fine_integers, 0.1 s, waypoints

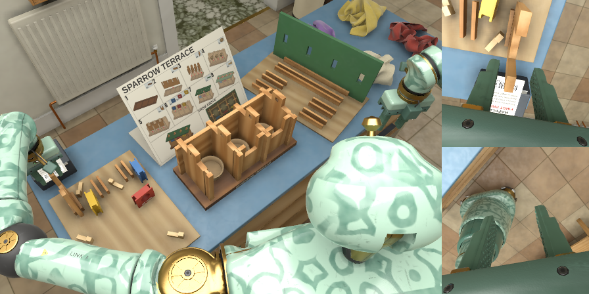R 415 -322 264, 1 0 -100, -1 -100 0, 44. L 431 606 183, -1 1 -100, -50 86 2, 36. Base. Camera -79 210 1005, 55 -8 -83, -14 -99 0
41456,-32194,26448,31395,-113,96,4396,43132,60600,18348,8202,-30297,-249,3600,0,0,0

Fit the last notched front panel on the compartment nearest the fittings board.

41518,-32160,26463,31397,-138,107,4396,43120,60481,15495,8398,-30257,-271,3600,1,7,-3
